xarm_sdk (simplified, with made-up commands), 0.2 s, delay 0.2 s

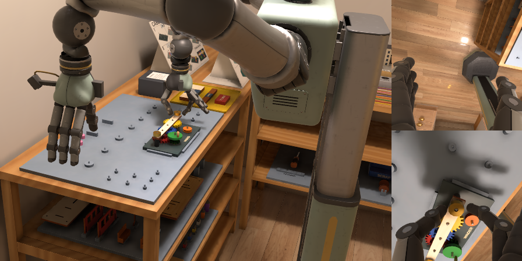R 417 -372 79, 0 0 -100, -94 -34 -1, 31, tips 0 -25 145, 23 103 129, 0 24 146, -23 101 131. L 447 392 326, 0 0 -100, 0 -100 0, 126, tips 0 76 145, 23 -74 147, 0 -74 147, -23 -74 147. Base. Camera 48 1259 806, 16 -89 -43, -98 -21 6
right.set_servo_cartesian([417.2, -372.0, 79.2, -179.7, 0.1, -70.1])
right.set_gripper_position(211)
right.move_thumb(0.0, -25.3, 144.7)
right.move_index(23.0, 102.8, 129.0)
right.move_middle(0.0, 23.7, 146.1)
right.move_ring(-23.0, 101.1, 130.6)
left.set_servo_cartesian([447.1, 391.5, 326.0, -179.9, 0.1, 0.0])
left.set_gripper_position(850)
left.move_thumb(0.0, 75.7, 144.9)
left.move_index(23.0, -74.0, 146.6)
left.move_middle(0.0, -74.0, 146.6)
left.move_ring(-23.0, -74.0, 146.6)
base.move(0.0, 0.0, 0.0)

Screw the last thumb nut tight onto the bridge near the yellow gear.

right.set_servo_cartesian([417.8, -373.0, 79.4, -179.9, -0.2, -16.3])
right.move_thumb(0.0, -25.2, 144.8)
right.move_index(23.0, 102.8, 129.3)
right.move_middle(0.0, 23.8, 146.0)
right.move_ring(-23.0, 102.9, 129.5)
left.set_servo_cartesian([447.0, 391.4, 326.1, -180.0, 0.2, 0.0])
base.move(0.0, -0.1, 0.0)
